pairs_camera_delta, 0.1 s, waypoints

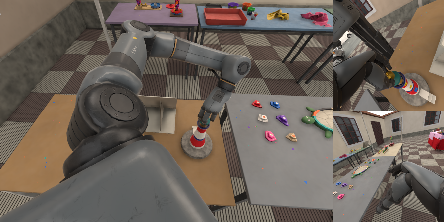R 503 375 219, 7 -17 98, 100 0 -7, 96, tips 17 -13 122, 29 106 123, 6 107 125, -18 107 121. L 166 20 630, 0 61 79, 61 -63 48, 29, tips 17 -24 124, 26 -70 124, 6 -70 125, -13 -40 66. Base. Head 56 52. Camera 777, 0 -62 -79

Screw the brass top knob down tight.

R: position x=+0 y=+0 z=+0 | L: position x=-1 y=+0 z=+0 rotation rx=-0.1 ry=-24.7 rz=-32.7 grip=+1 thumb thumb_x=-1 thumb_y=-1 thumb_z=+0 index index_x=+0 index_y=+0 index_z=+0 middle middle_x=+0 middle_y=-1 middle_z=+0 ring ring_x=+0 ring_y=+0 ring_z=+0 | base forward=+0 left=+0 turn_left=+0.0 | head pan=-0.5 tilt=+0.0
